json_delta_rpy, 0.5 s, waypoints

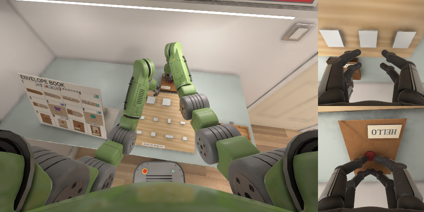R 691 -82 43, 20 -3 -98, 15 99 0, 12, tips 18 -14 146, 18 14 145, -18 3 146, -18 -8 146. L 557 55 72, 25 -3 -97, 15 99 0, 48, tips 19 32 147, 18 -32 147, -18 -32 147, -18 32 147. Base. Head 0 60. Camera 99 0 690, 50 0 -87, 0 -100 0

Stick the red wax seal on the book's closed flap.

{"right": {"position": {"x": -0.8, "y": -1.1, "z": 5.1}, "rotation": {"roll": 0.1, "pitch": 0.0, "yaw": 0.0}, "grip": 0.34, "thumb": {"thumb_x": -0.1, "thumb_y": -16.8, "thumb_z": 1.2}, "index": {"index_x": 0.0, "index_y": 15.4, "index_z": 1.2}, "middle": {"middle_x": 0.0, "middle_y": 24.2, "middle_z": 0.2}, "ring": {"ring_x": 0.0, "ring_y": -20.2, "ring_z": 0.1}}, "left": {"position": {"x": 0.5, "y": -0.1, "z": -0.2}, "grip": 0.39, "thumb": {"thumb_x": 0.6, "thumb_y": 0.2, "thumb_z": 0.0}, "index": {"index_x": 0.0, "index_y": -0.4, "index_z": 0.3}, "middle": {"middle_x": 0.0, "middle_y": 0.3, "middle_z": -0.7}, "ring": {"ring_x": 0.0, "ring_y": -0.1, "ring_z": -0.5}}, "base": {"forward": 0.0, "left": 0.1, "turn_left": 0.0}, "head": {"pan": 0.0, "tilt": -0.1}}
